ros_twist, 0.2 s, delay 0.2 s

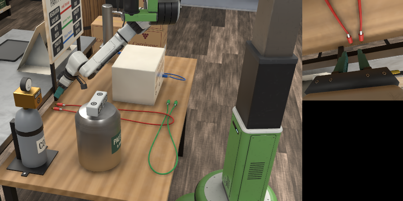R 779 -369 78, 50 -16 -85, 30 95 0, 32. Base. Camera 478 1268 1016, -8 -85 -52, -100 8 3

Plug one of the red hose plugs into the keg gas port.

twist: {linear: {x: -0.009, y: -0.006, z: -0.094}, angular: {x: -0.01, y: -0.04, z: 0.03}}
gripper: {position: 0.032}
cmd_vel: {linear: {x: 0.000, y: 0.000}, angular: {z: 0.00}}
